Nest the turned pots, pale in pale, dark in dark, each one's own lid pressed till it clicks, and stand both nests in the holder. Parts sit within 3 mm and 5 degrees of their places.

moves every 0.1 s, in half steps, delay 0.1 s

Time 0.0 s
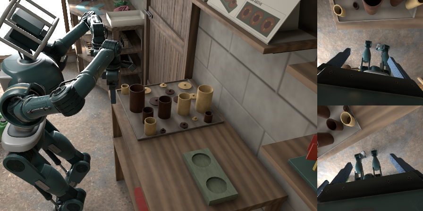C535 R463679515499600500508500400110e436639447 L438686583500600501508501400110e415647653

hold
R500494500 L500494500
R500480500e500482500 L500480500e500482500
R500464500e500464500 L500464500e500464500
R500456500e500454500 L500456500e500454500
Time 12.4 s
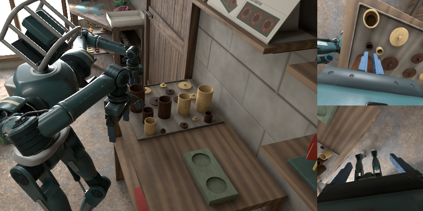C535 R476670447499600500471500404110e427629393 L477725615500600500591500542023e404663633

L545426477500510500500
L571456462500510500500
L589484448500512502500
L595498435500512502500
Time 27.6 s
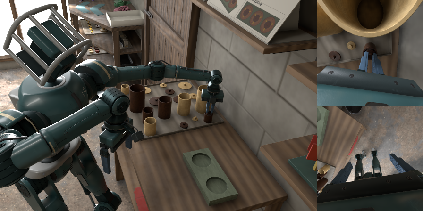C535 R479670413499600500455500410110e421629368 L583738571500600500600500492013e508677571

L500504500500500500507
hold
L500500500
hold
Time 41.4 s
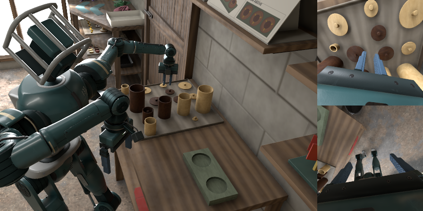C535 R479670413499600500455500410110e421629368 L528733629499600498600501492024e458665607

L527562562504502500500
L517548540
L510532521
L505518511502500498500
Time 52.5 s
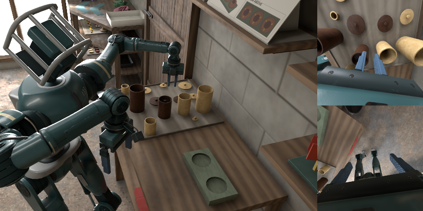C535 R479670413499600500455500410110e421629368 L534713599500600499600500492024e460660606

L543566574
L539584563
L532596552
L527596544
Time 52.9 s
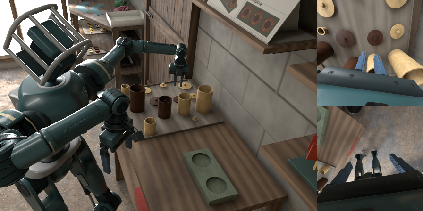C535 R479670413499600500455500410110e421629368 L543727613500600499600500492024e470663603

L517584528
L506564513
L502540502
L500522500
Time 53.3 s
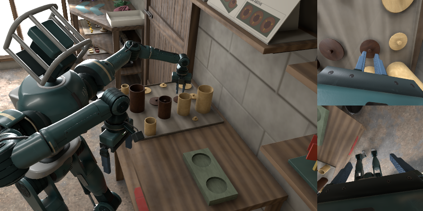C535 R479670413499600500455500410110e421629368 L546742618500600500600500492024e476666601

hold
hold
hold
hold
hold
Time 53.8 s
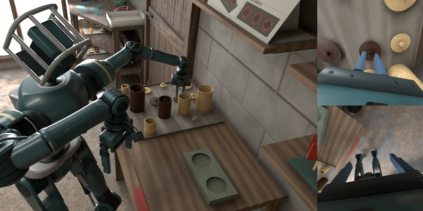C535 R479670413499600500455500410110e421629368 L546744618500600500600500492024e476666601

L500514500
L500528500
L500530500
L500522500
L500512500
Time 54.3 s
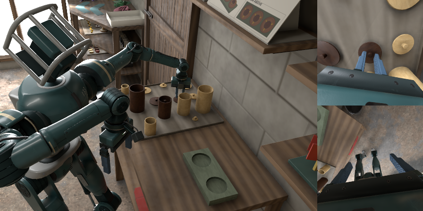C535 R479670413499600500455500410110e421629368 L546749618500600500600500492024e477667600

hold
hold
L500500500500500500477
hold
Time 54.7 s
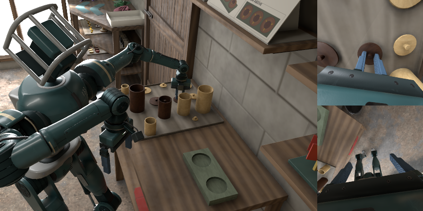C535 R479670413499600500455500410110e421629368 L546750618500600500600500492023e478668600

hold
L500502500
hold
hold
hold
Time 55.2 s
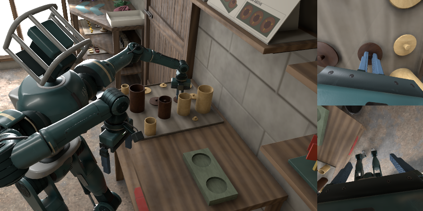C535 R479670413499600500455500410110e421629368 L546750618500600500600500492013e478668600

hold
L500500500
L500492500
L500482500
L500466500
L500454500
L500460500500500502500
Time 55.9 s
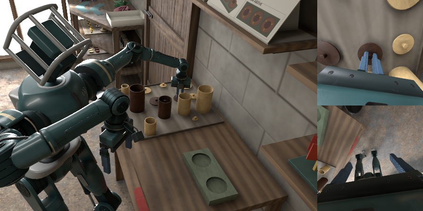C535 R479670413499600500455500410110e421629368 L546745618500600500600500492013e476666601

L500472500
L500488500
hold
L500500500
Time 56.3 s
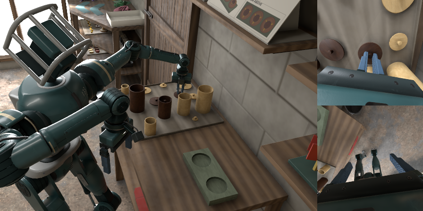C535 R479670413499600500455500410110e421629368 L546740618499600500600500492013e475666601

hold
hold
B503496504
B509489511
B516480520
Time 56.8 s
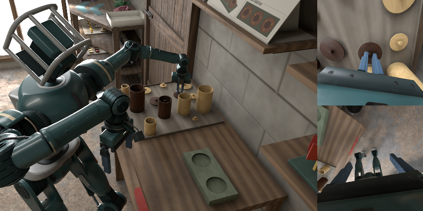C535 R480669412499600500457500410110e423629366 L544740618500600500600500493012e474666600

B521473526
B525469530
B526468531
B525470530
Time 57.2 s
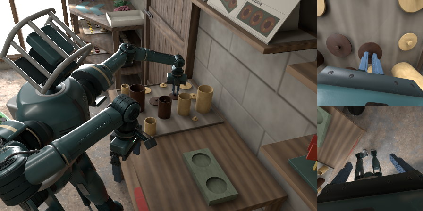C535 R490670403499600500464500407110e436629353 L536740614500600500600500502012e468666590

B522473527
B517479521
L500500502 B511486514
hold
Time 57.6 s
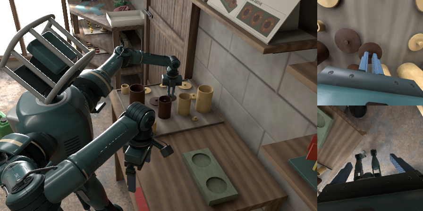C535 R498670396499600500470500405110e447629343 L531740610500600500600500508012e464666582

hold
hold
hold
hold
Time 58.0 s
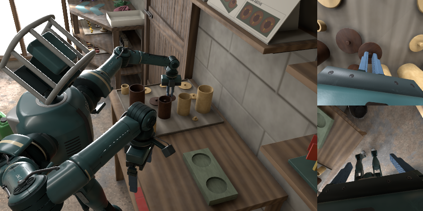C535 R498670397499600500470500405110e447629343 L531740610500600500600500508012e464666582

hold
hold
L498482496
L497458488
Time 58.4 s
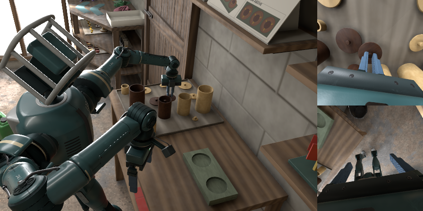C535 R498670397499600500470500405110e447629343 L531739610499600500600501508012e463665582

L494426479
L489406471
L485404454500502500500
L482420433
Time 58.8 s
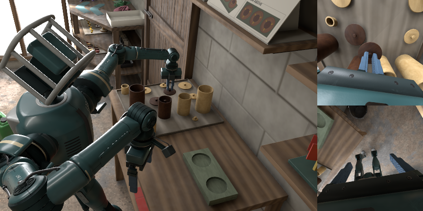C535 R498670397499600500470500405110e447629343 L529721604500600500600500507012e456662584

L476448413498502500500
L474476400498502500500
L477498411
L482510431498502502500
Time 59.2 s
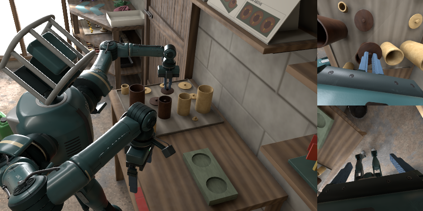C535 R498670397499600500470500405110e447629343 L523714586501600501600499506012e448659585

L489514460e492504501
L496514479
hold
hold
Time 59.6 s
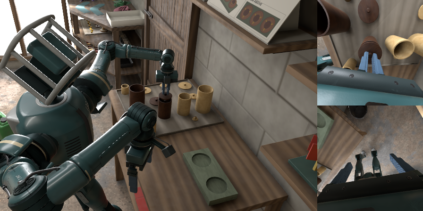C535 R498670397499600500470500405110e447629343 L522717580500600500600500505012e447659585

hold
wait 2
L500508500
L500514500
L498518500
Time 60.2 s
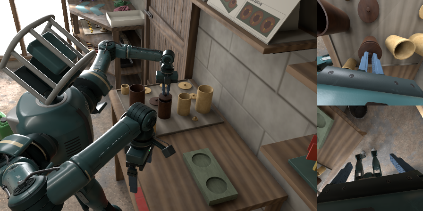C535 R498670397499600500470500405110e447629343 L522718580500600500600500505012e447659585

L500518500
L500520500
L500520500
L500518500
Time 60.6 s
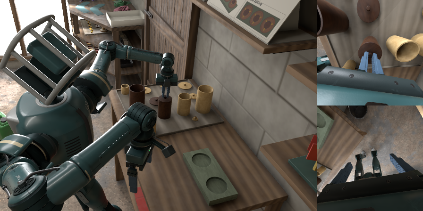C535 R498670397499600500470500405110e447629343 L522721580500600500600500506012e447659585

L500522500
L500522500
hold
hold
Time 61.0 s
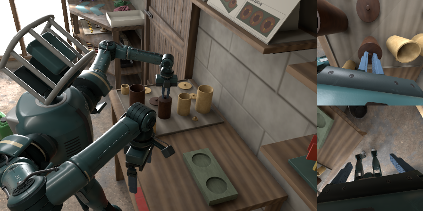C535 R497670396499600500470500405110e447629343 L522722580500600500600500506013e447659585

hold
L500504502
L498490502
L496462502500500500500
L490430503
L479406506
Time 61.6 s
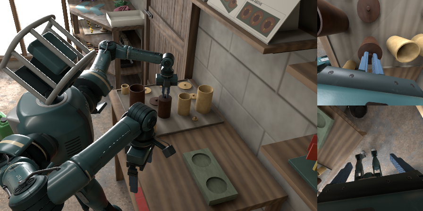C535 R498670397499600500470500405110e447629343 L522718580500600500600500505013e446658585

L467396510e472498501
L462392514
L460392515e476484497
L456400517e473460493
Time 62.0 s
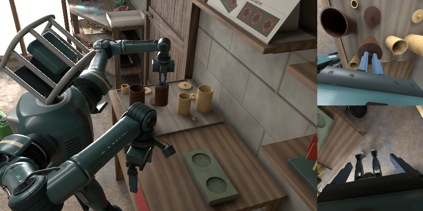C535 R498670397499600500470500405110e447629343 L515697583500600500600500505013e440657585

L449414518e459442487
L433440524e434432478
L416464530e412426465
L405480533e406442460
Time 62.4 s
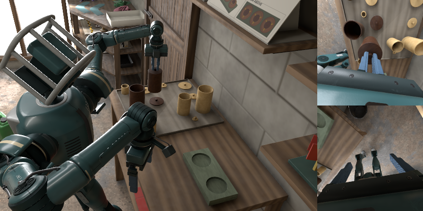C535 R498670397499600500470500405110e447629343 L502682587500600500600500505013e427644580

L408488531e416472466
L424500525
L447510520
L470512513
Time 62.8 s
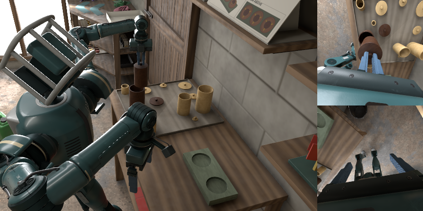C535 R498670397499600500470500405110e447629343 L485680593501600500600499505013e413641575

L485510506
hold
hold
hold
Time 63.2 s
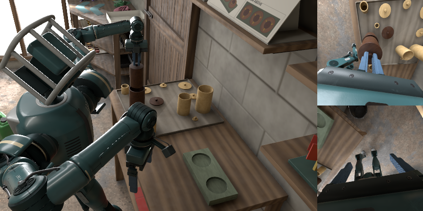C535 R498670397499600500470500405110e447629343 L482682594500600500600500505013e411641574

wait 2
L502510498
L504522497
L502530498
L500532498
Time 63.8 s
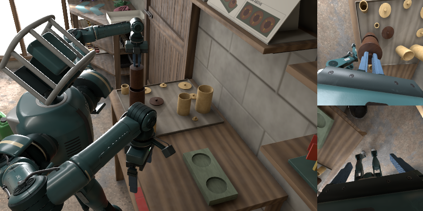C535 R498670397499600500470500405110e447629343 L483685594500600500600500505013e411642574

L500540500
L500554500
L500576500
L500594500
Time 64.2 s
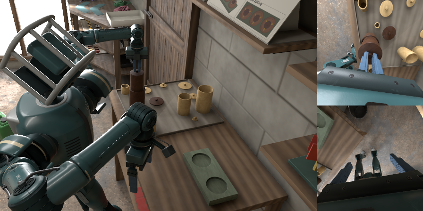C535 R498670397499600500470500405110e447629343 L483696594500600500600500505013e410645575

L500600500
L500594500
L500574498
L498552498e505518507
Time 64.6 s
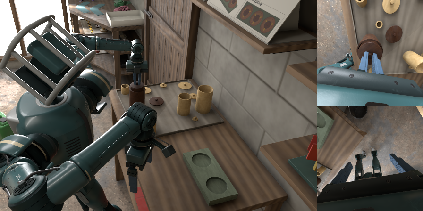C535 R498670397499600500470500405110e447629343 L483716594500600500600500505013e411649577

L500530500
L500516500500500500510
L500506500500500500507
hold
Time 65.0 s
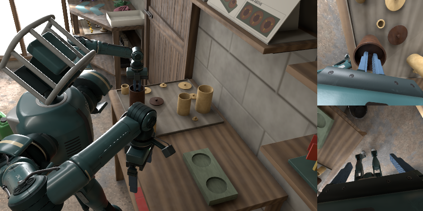C535 R498670397499600500470500405110e447629343 L483722594500600500600500505021e412651577

hold
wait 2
L500482500
L500462500
L502436502502500502500
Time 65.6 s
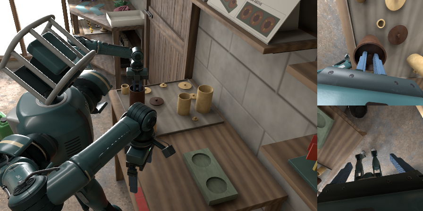C535 R498670397499600500470500405110e447629343 L484720594500600500600500505020e411650577

L511420507
L535434524
L562464540498500500504
L580494552
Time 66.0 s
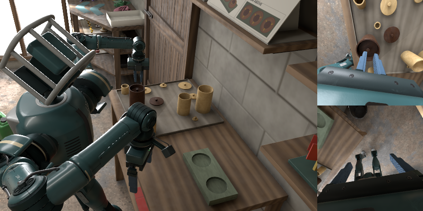C535 R497670397499600500470500405110e447629343 L488706597500600500600500505020e418647579

L584516554
L569548545
L552578533
L539598525
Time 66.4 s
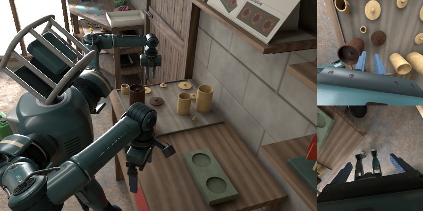C535 R498670397499600500470500405110e447629343 L503712607499600499600501506024e434652583

L534604522
L526604519
L520600515502502500500
L513582510
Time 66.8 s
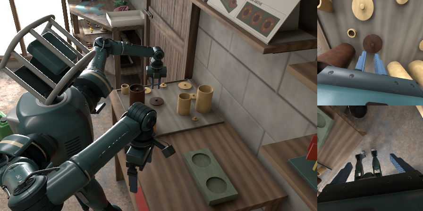C535 R498670397499600500470500405110e447629343 L510733611499600499600501505024e444657585

L505560505
L500536502502500498500
L498518500
L500508498
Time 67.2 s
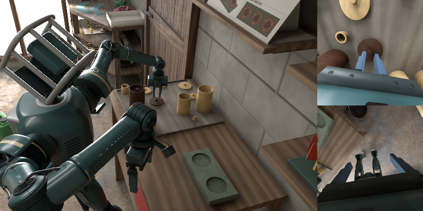C535 R498670397499600500470500405110e447629343 L511744612500600500600500505024e448659585

hold
hold
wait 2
L500514502
L500526502
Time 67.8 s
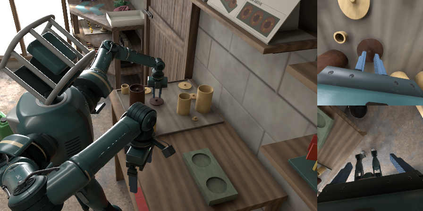C535 R498670397499600500470500405110e447629343 L512745612500600500600500505024e448659585

L500530500
L500522500
L500512500
hold
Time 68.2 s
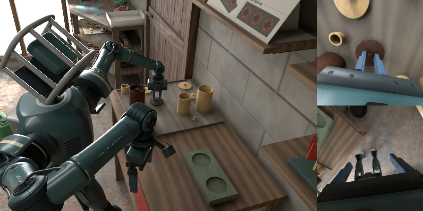C535 R498670397499600500470500405110e447629343 L512750612500600500600500505024e450660584

hold
L500500500500500500476
hold
L500502500
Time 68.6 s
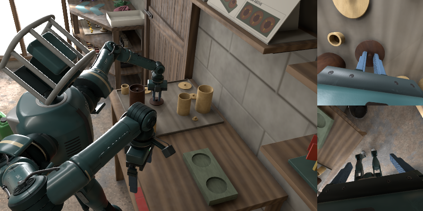C535 R498670397499600500470500405110e447629343 L512750612500600500600500505014e451660584

hold
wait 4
L500498500
L500484500e488500501
L498462500e478496501
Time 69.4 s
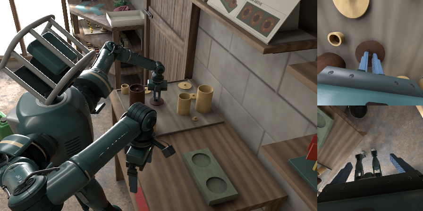C535 R498670397499600500470500405110e447629343 L512749612500600500600500505013e450661585

L494432497498500500500e466486500
L489408493e456478499
L485394490e454478498
L483390488
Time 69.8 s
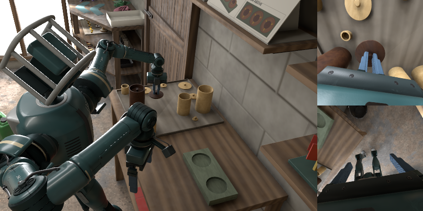C535 R498669397499600500470500405110e447629343 L510732611500600500600500505013e441657585

L479392487
L476398485500498500500
L457422473
L435448458
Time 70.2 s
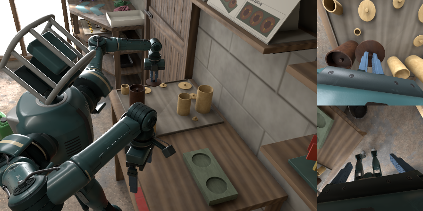C535 R498670397499600500470500405110e447629343 L503711607500600500600500505013e432652583

L418472446
L414486443
L429502451
L450514466e450502480
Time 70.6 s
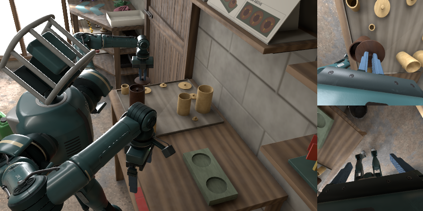C535 R498670397499600500470500405110e447629343 L487707597500600501600499505013e414647577

L472516481
L487512490
hold
hold
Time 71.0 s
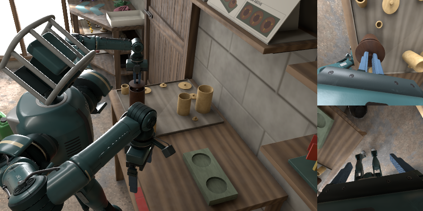C535 R498670397499600500470500405110e447629343 L483710594500600500600500505013e410648576

hold
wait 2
L500510502
L500522502
L500526500
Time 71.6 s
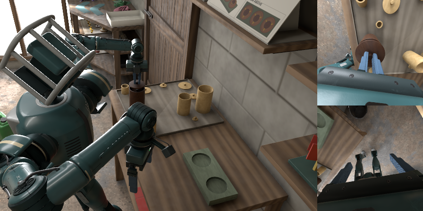C535 R498670397499600500470500405110e447629343 L483712594500600500600500505013e411649576

L500526500
L500522500
L500520500
L500518500
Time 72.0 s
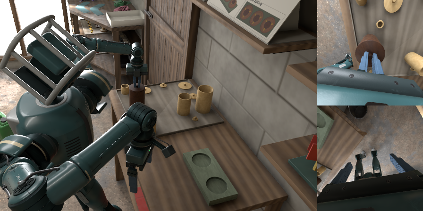C535 R498670397499600500470500405110e447629343 L483716594500600500600500506013e411649576

L500522500
L500524502
hold
L500518502
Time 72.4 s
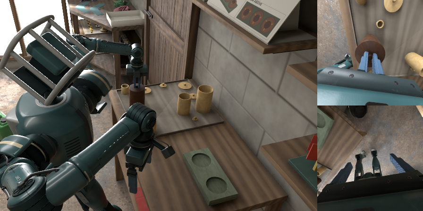C535 R497670396499600500470500405110e447629343 L483717594501600500600499506013e411649577

hold
L500516502
L500508502
L500496500
L504470497
L510442487e500490498
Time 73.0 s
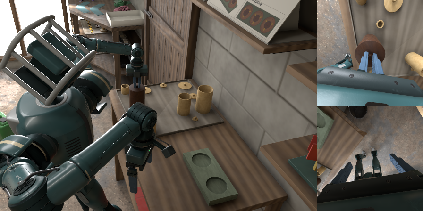C535 R498670397499600500470500405110e447629343 L484715594500600500600500505013e411649576

L520424464e510488501
L533420446
L542420435
L547424431
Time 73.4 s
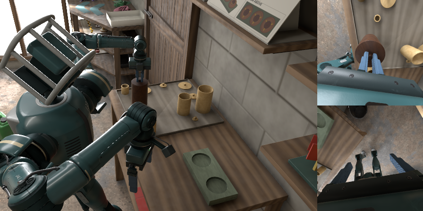C535 R498669397499600500470500405110e447629343 L489699584500600500600500505013e415646577

L549442425498500500500
L554462418
L557482412
L559492408e578510520
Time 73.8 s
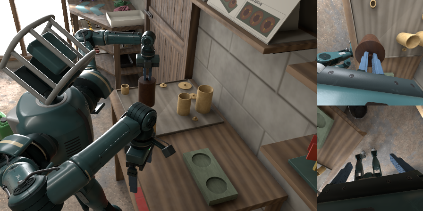C535 R498670397499600500470500405110e447629343 L500690568499600500600501505013e427643580

L560498406e588520519
L562498407e601526514
L562498407e610538509
L562498407e623560503
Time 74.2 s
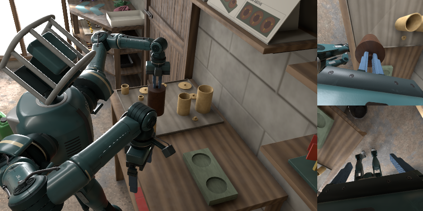C535 R498670397499600500470500405110e447629343 L512690548499600500600501505013e447649583

L557500412e628586493
L554500420
Re500500500 L542500437e602580470
L528500455498500500500e561534477
